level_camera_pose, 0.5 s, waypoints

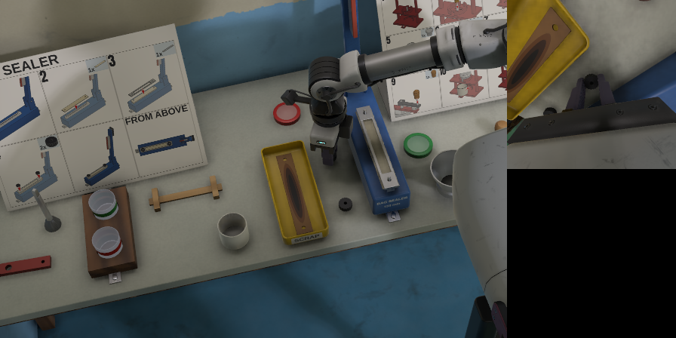R 12 1367 1043, -1 100 0, 29 0 96, 24. Camera 1384, -8 80 59, 99 10 0
R503842511499600500529500596024

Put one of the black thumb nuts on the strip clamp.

R505828512499600500515500599000
